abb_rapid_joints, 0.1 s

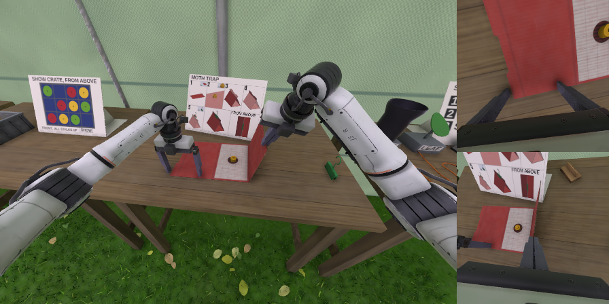R joints 65 20 -45 95 -130 101 55, 582 -79 171, 42 20 -88, -1 -97 -23, 1. L joints 61 29 -51 72 -118 103 26, 553 234 16, -4 -5 -100, -8 -100 5, 128. Torso joints 366. Base. Head 6 41. Camera 152 8 493, 75 8 -66, 10 -99 0
T_ROB_R: MoveAbsJ [65.5,19.6,-44.6,95.0,-129.6,101.1,55.1], vmax, fine, tool0;
T_ROB_R: g_MoveTo 1.2;
T_ROB_L: MoveAbsJ [61.2,29.3,-50.9,71.5,-118.4,103.2,26.2], vmax, fine, tool0;
T_ROB_L: g_MoveTo 127.9;
Set_torso [366.5];
Set_base [0.0,0.0,0.0];
Set_head [5.8,41.5];

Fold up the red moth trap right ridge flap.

T_ROB_R: MoveAbsJ [65.1,19.5,-44.9,94.8,-129.9,100.7,55.1], vmax, fine, tool0;
T_ROB_R: g_MoveTo 0.0;
T_ROB_L: MoveAbsJ [61.6,28.0,-51.2,70.4,-118.5,102.7,26.3], vmax, fine, tool0;
T_ROB_L: g_MoveTo 128.0;
Set_base [0.2,0.0,0.0];
